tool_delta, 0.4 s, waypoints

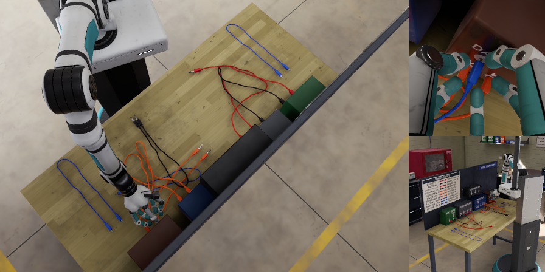R -142 1238 83, 48 69 -54, -85 23 -47, 38, tips 0 -27 146, 27 -9 146, 16 22 146, -16 22 147, -26 -8 146. Base. Camera 1351, 4 95 31, 100 -4 0

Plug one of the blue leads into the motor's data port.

R489504493503500496499t500500500i516494505m500501500r500500500l500500500 B500500500
